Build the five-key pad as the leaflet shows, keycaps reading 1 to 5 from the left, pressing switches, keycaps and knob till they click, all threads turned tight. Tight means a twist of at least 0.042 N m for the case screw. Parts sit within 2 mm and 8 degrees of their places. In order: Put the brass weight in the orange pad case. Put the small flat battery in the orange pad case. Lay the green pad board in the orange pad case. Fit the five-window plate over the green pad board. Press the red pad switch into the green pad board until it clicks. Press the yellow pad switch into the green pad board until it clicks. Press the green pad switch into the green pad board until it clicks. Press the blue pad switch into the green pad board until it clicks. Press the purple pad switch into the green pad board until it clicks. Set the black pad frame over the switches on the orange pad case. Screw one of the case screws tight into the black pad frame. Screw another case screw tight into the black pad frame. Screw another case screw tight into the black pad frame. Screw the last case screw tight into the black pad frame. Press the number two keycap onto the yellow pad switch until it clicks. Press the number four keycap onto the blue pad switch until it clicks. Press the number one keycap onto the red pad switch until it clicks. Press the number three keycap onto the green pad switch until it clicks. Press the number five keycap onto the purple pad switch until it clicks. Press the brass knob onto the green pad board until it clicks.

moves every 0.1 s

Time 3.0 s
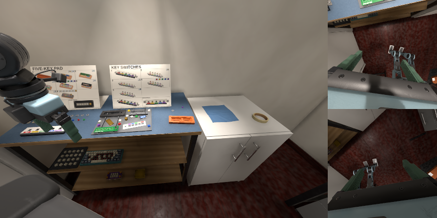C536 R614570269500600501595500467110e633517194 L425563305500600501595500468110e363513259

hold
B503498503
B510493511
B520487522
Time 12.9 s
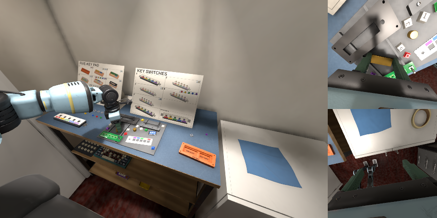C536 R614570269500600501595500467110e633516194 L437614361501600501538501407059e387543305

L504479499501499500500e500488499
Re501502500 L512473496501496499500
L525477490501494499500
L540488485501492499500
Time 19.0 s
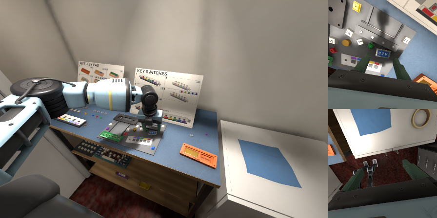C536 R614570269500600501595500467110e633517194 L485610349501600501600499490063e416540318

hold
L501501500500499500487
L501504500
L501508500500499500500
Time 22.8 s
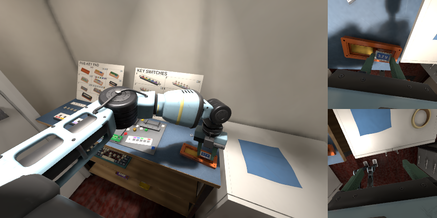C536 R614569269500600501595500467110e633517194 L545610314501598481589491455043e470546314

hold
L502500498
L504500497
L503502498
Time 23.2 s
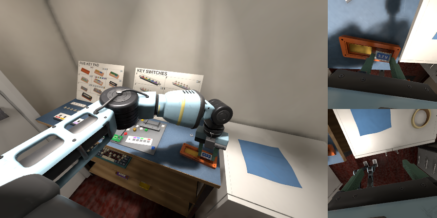C536 R614569269500600501595500467110e633517194 L546610313501598481589491455043e471546313

L501505499
L500506500
L500505500
L500505500
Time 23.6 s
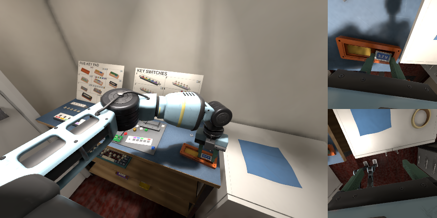C536 R614569269500600501595500467110e633517194 L546613313500598481589491455043e471547313

L500505500
L500503501
L499501502
L499501502504499498500
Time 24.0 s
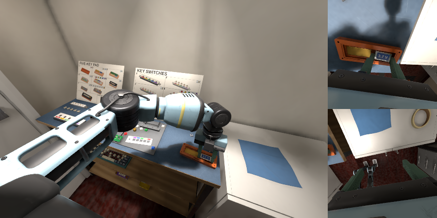C536 R614569269500600501595500467110e633517194 L546614314501598482589491455043e471548313

L500501501508499496500
L500501501510500495500
L499502501509499495500
L499502501506499497500
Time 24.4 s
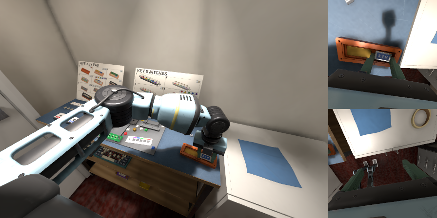C536 R614569269500600501595500467110e633517194 L546614314509600496589490455043e467545315

hold
hold
L499502501500500501510
L499502501500500500504
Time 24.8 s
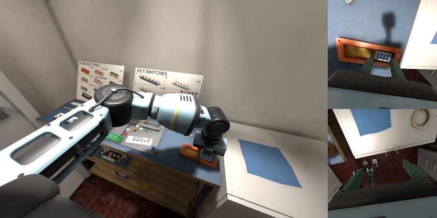C536 R614570269500600501595500467110e633517194 L546614314508600497589491455047e466545315

Le501497500
hold
L500501500
L500496500
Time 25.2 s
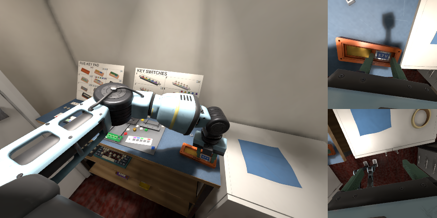C536 R614570269500600501595500467110e633517194 L546614314508600497589491455047e466544315

L500491500
L500488500
L500488500
L500493500
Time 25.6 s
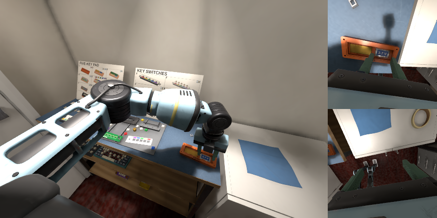C536 R614569269500600501595500467110e633517194 L546609314509600497589491455047e466541315

L500498500
hold
hold
L493492502500500501468
L483486504
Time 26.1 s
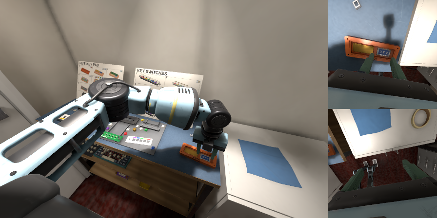C536 R614569269500600501595500467110e633517194 L544607315508600497589492455039e465540315

L467489509500499501500
L454495512500498501500e455492510
L447498514500498501500e450492508
L447499514500498501500e450495505
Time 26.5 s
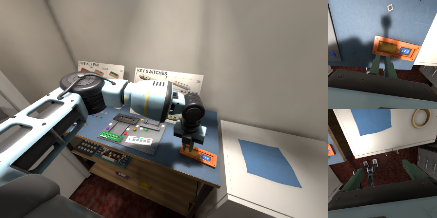C536 R614569269500600501595500467110e633517194 L524604320507600497590492458015e447537319

L448500514501498501500e453497502
L448502513500498502500e454499499
L449499513500498502500e452496495
L448500513501497502500
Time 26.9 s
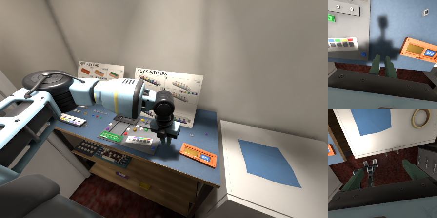C536 R614570269500600501595500467110e633517194 L501605326505600499592495461015e425536319

L447501514
L447500514500498502500
L448499514500497502500e457500485
L449500513e460501483
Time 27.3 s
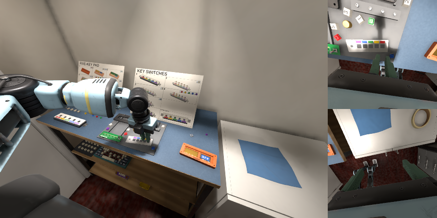C536 R614570269500600501595500467110e633517194 L477605332503600499593497464015e405536314

L448500513500498501500e460501480
L447499514501498502500
L448500514501498502500
L450502513500498501500
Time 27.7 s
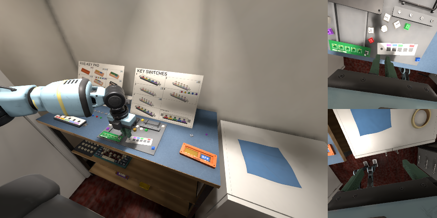C536 R614570269500600501595500467110e633517194 L454605339502600500594498467015e388538304

L462503510500499501500
L474504507500499501500
L487503504
L496501501
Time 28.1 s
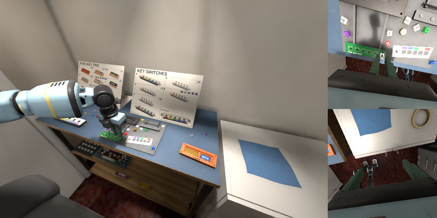C536 R614570269500600501595500467110e633517194 L444606341501600500595499468015e381540299

hold
hold
L501501500
L501503501
L501508501
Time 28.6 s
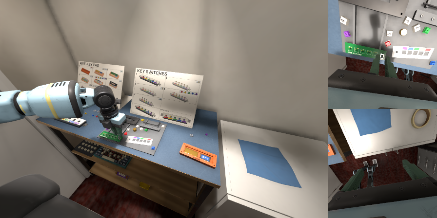C536 R614570269500600501595500467110e633517194 L444607342501600500595499468015e381541299

L501512500
L500511499
L500506500
L500503500
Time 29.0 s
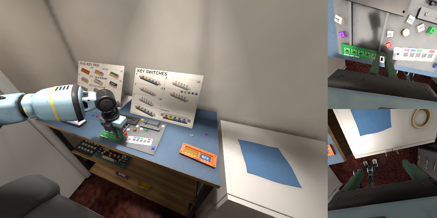C536 R614570269500600501595500467110e633517194 L444611341501600500595499468015e381542300

hold
hold
hold
L500500500500500500485
hold
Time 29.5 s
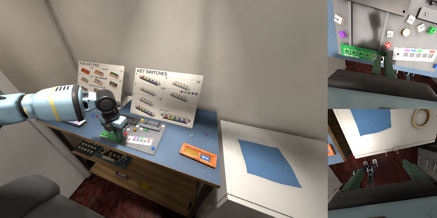C536 R614570269500600501595500467110e633517194 L444611341501600500595499468005e381542300

hold
hold
L500497500
L500493500
L506489498e503491502
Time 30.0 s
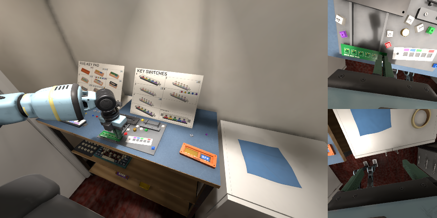C536 R614570269500600501595500467110e633517194 L444610341501600500595499468004e381542299

L518487495e512490509
L532489492499501501500
L542495490498502501500
L547499489498502501500
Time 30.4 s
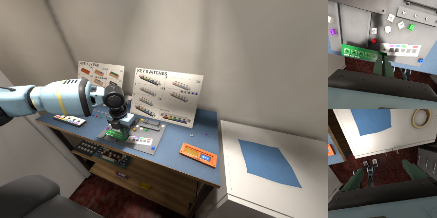C536 R614570269500600501595500467110e633517194 L457605338500600499594500467004e389538305

L549500488499501501500e539495523
L549500487499501501500e541494521
L548500487498502501500e541495518
L549500488498502501500e543497516
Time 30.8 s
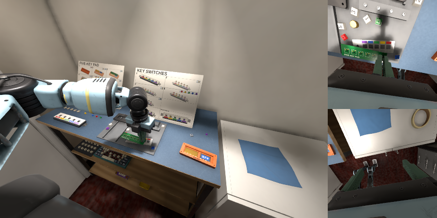C536 R614570269500600501595500467110e633517194 L479605332498600496594501465004e407536315

L549500488498502501500e546499514
L548501488498502501500e546501511
L548500488499502500500e547501508
L548500488499502500500e547502505
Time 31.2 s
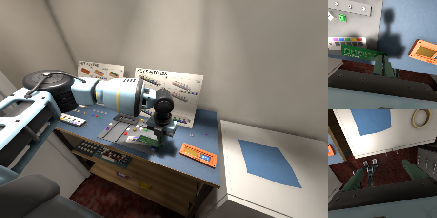C536 R614570269500600501595500467110e633517194 L500605327496600494592501462004e428536319

L549500488498502501500e549502502
L549499488498502501500e551503499
L549500488499502501500e549503495
L549500487499502501500
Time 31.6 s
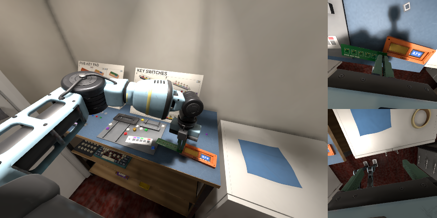C536 R614570269500600501595500467110e633517194 L522606321494599491591502459004e451537319

L548500488499502500500
L548502488499502500500
L547501489499501501500
L540504490499501501500e543507481
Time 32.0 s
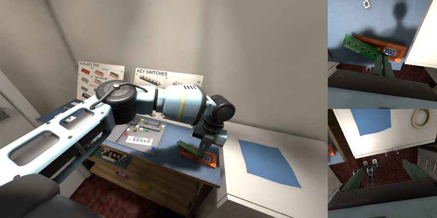C536 R614570269500600501595500467110e633517194 L544606316492599489590502457004e473542312

L526510493e528507486
L512510497e513506493
L504505500
hold
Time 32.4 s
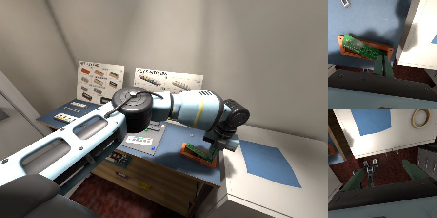C536 R614570269500600501595500467110e633517194 L551609314492599489590503456004e481543308

hold
hold
L500497501503493501500
L500496501505486501500
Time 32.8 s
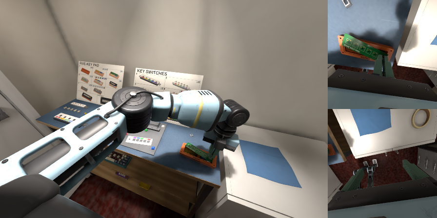C536 R614570269500600501595500467110e633517194 L551609314492599490592504460004e481543308

L499498501506484501500
L499501501506484501500
L500502500504490501500
hold
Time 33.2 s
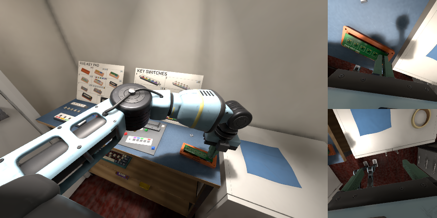C536 R614570269500600501595500467110e633517194 L551609314492600496598507481004e480541308

hold
hold
L500500500501500500500
L500500500502500500500
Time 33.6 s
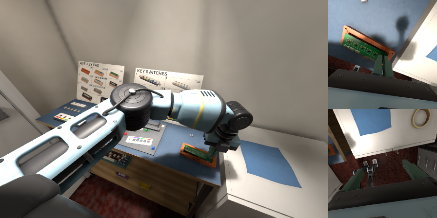C536 R614570269500600501595500467110e633517194 L551609314491600497598508481004e481541308

L500502500
L500505500
L500506500
L500505500
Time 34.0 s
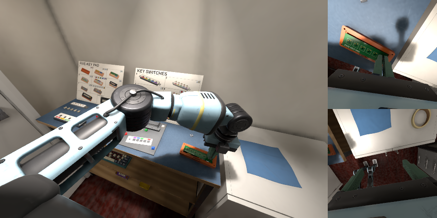C536 R614570269500600501595500467110e633517194 L551611314491600498598508481004e481542308

L501503500
L502501499
L502501499499500499500
L501501500498500497500
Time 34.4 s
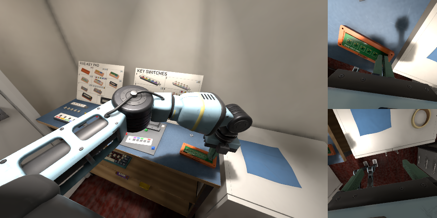C536 R614570269500600501595500467110e633517194 L551611314492600497598507481004e481543308

L501501502
L501501503500500499500
L501501501504500498500e498493501
L501501501507500496500
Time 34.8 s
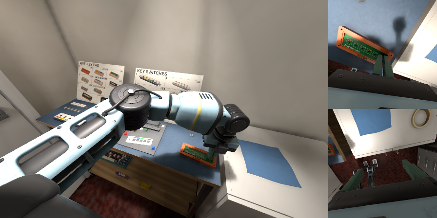C536 R614570269500600501595500467110e633517194 L552611315496600500598504481004e479542309

L501501501508500496500
L500502501508500496500
L500503500
L500504500
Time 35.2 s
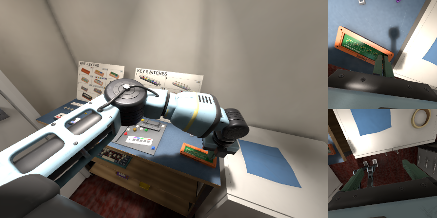C536 R614570269500600501595500467110e633517194 L552612315501600509598501482004e477539310

hold
hold
L500504500500500501510
hold
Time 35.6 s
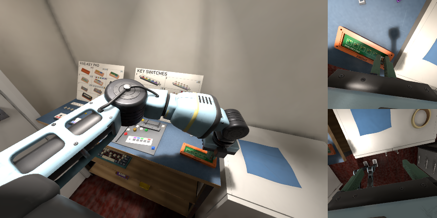C536 R614570269500600501595500467110e633517194 L552613315500600509598501482014e477539310

hold
L500500500
L500497500
L500491500
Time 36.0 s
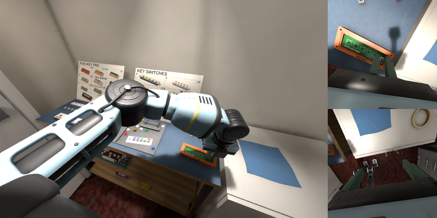C536 R614570269500600501595500467110e633517194 L552612315500600509598502482014e477539310

L500487500
L500487500
L500490500
L500495500
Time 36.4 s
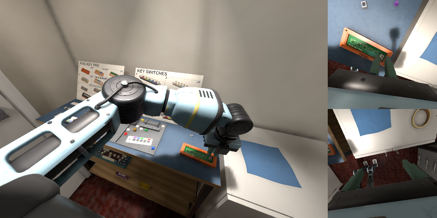C536 R614570269500600501595500467110e633517194 L552607315500600509598502482014e477537310

hold
L500500500
hold
L494499502500498500532
L484499505500493500500
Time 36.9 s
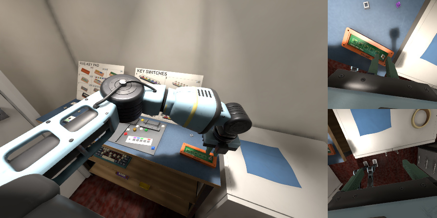C536 R614570269500600501595500467110e633517194 L550607315500600509599502484027e476536310

L471499509499487500500e473492511
L460499512499481499500e465488513
L453499513499476499500
L451500513498474500500
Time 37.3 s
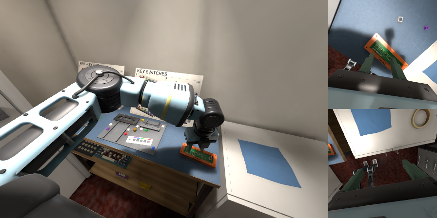C536 R614570269500600501595500467110e633517194 L532607321499600507599500515046e461533316

L451501514498472500500
L452500514498471500500e456493506
L453500514498471499500
L452499514499471499500
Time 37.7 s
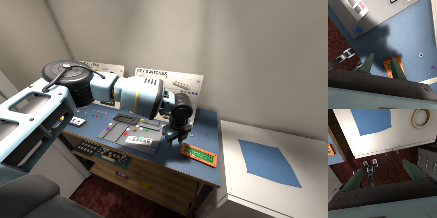C536 R614569269500600501595500467110e633517194 L511606327498600503583500556046e441530319

L452499514499470499500
L452501514499470499500e456497496
L452500514499472499500e456498493
L453499514499473499500e456500491
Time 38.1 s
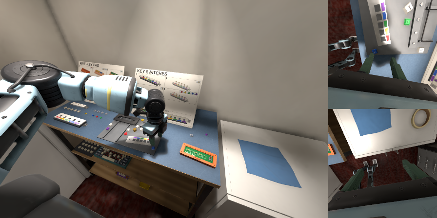C536 R614570269500600501595500467110e633517194 L489606333499600501550500586046e420530317

Re499499500 L453501514500474499500e458501488
L454502514500476499500e461502487
L462505511500480499500
L475510507500487500500
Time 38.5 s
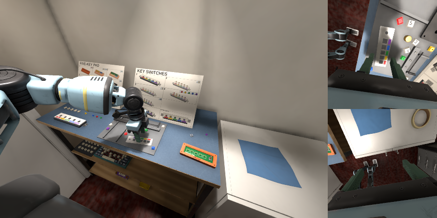C536 R614570269500600501595500467110e633516194 L471608339501600501519499598046e403531312

L488512503500494500500
L497505502500498500500
hold
L500500500
hold
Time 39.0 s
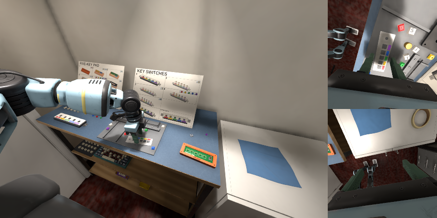C536 R614570269500600501595500467110e633516194 L469610339501600500516500599046e401533312

L500501500
L500503500
L500507500
L500512500
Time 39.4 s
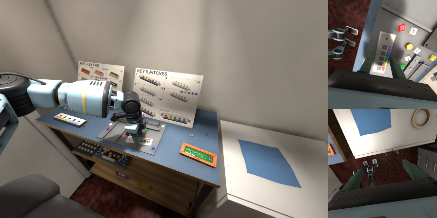C536 R614570269500600501595500467110e633516194 L469613339501600500516499599046e401533312

L500513500
L500510500
L500505500
hold
hold
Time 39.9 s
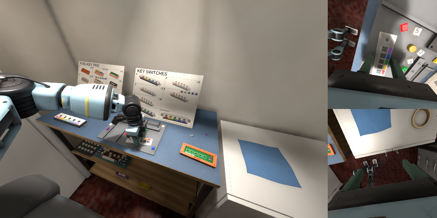C536 R614570269500600501595500467110e633516194 L469616340501600500516499599046e402535312

L500501500500500500497
hold
L500501500500500500497
hold
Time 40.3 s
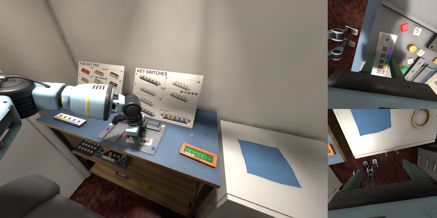C536 R614570269500600501595500467110e633516194 L469616339501600500516500599041e402535312

L500501500500500500497
hold
L500500500500500500497
L500492500500500500497
L501483500500503500497
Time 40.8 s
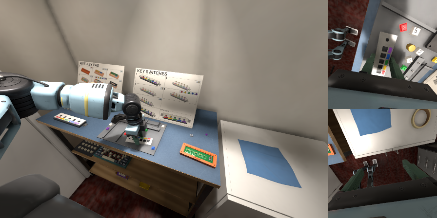C536 R614570269500600501595500467110e633516194 L469614339501600500516500599040e402535312

L507477498500516500497e503488500
Re501503500 L516476495499531501500e512486503
L527483493499542502500e523491508
L533494491500546502500e530497511
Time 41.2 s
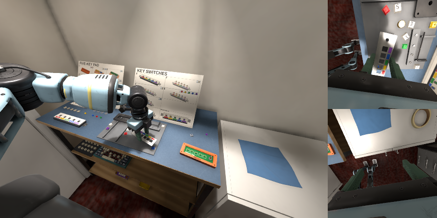C536 R614569269500600501595500467110e633517194 L478605337499600500562501579040e407530313

L535498490500548501500e531497510
L535499490500549502500
L532501491500548502500
L532500492500548501500
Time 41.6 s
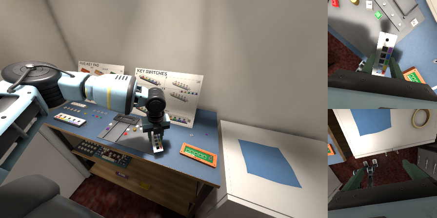C536 R614570269500600501595500467110e633517194 L493605332497600502599503516040e420530317

L532500492501548501500e528502505
L533500492501548500500e527498503
L533500491501548500500
L533500492502548500500
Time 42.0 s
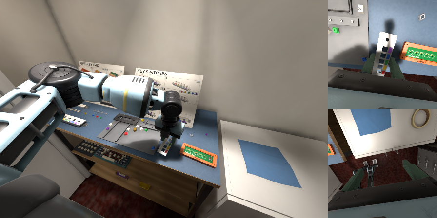C536 R614570269500600501595500467110e633517194 L508605329499600506584504445040e433531319

L533501491502549500500
L533499491501549499500e525502500
L535500491501549499500
L536500490502548499500
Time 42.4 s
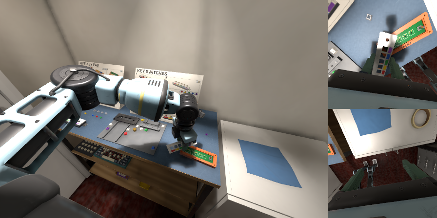C536 R614570269500600501595500467110e633517194 L523605324505600507524506403040e444533319

L537501489501548498500
L538501489501547498500e527509497
L532504490501537499500e526507496
L524506493500525499500e521506496
